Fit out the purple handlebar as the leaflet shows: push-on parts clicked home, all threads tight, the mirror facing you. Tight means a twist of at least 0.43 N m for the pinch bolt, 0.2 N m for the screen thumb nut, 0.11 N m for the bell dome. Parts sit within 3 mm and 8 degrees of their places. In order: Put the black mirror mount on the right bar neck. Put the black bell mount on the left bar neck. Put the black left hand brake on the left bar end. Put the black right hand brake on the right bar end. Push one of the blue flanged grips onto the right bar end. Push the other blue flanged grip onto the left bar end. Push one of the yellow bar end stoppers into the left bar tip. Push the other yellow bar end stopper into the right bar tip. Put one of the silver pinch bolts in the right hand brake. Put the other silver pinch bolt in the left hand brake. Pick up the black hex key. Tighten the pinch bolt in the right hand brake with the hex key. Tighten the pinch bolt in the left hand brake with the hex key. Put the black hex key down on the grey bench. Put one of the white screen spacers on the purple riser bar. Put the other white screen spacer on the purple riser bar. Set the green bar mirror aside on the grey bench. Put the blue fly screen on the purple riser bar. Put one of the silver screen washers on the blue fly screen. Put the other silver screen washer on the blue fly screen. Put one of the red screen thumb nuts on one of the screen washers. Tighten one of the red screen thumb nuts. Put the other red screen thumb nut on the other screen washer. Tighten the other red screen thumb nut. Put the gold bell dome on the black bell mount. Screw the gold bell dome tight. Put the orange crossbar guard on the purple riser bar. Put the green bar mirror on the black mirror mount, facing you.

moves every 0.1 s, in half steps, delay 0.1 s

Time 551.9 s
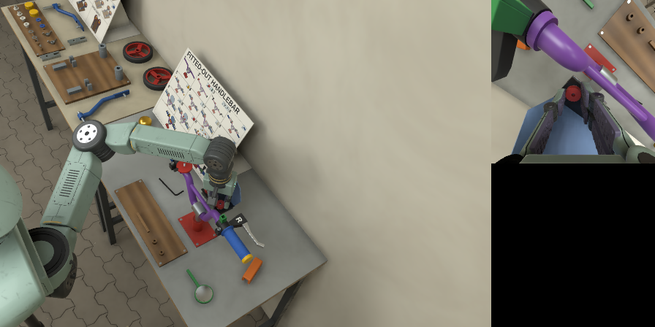C551 R520775430509599507407506536026e430738448

R500500500512614508500
R500500500510612506500
R502500501512612508500
R502500501510586506500
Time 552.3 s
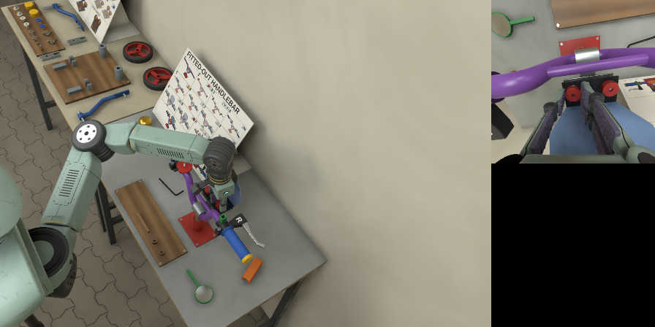C551 R520775430510599506465497594026e429739448

R502500501506544502500
hold
hold
R502500501500500500510
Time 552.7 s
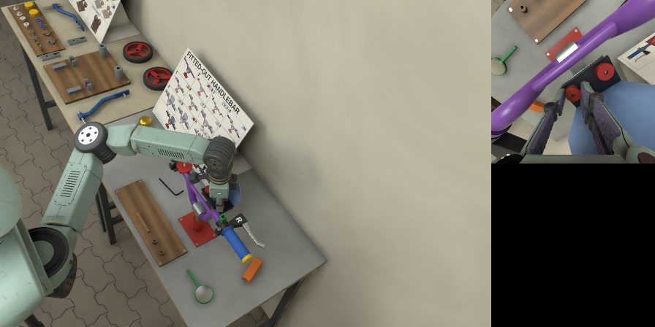C551 R520775430510599506503493600026e430741448

R502500501500500500508
hold
R500500500
R498500499500492500500
